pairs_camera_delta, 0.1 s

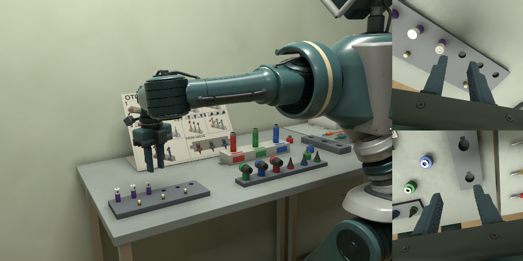R 517 -69 1364, 5 97 24, 89 -15 42, 46. L -119 105 1050, 6 97 25, 69 -22 69, 30. Base. Camera 1248, -5 -97 -24

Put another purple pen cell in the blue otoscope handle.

R: position x=+0 y=+0 z=+0 | L: position x=-21 y=+15 z=-15 rotation rx=+0.0 ry=-0.5 rz=-0.1 | base forward=+0 left=+0 turn_left=+0.0
